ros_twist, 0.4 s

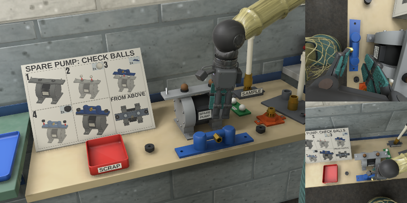R 470 173 939, 10 5 -99, 97 -25 9, 44. Camera -312 551 1406, 87 -19 -45, -25 -96 -8

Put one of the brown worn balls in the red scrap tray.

twist: {linear: {x: 0.124, y: -0.052, z: 0.134}, angular: {x: 0.45, y: -0.36, z: -1.05}}
gripper: {position: 0.044}
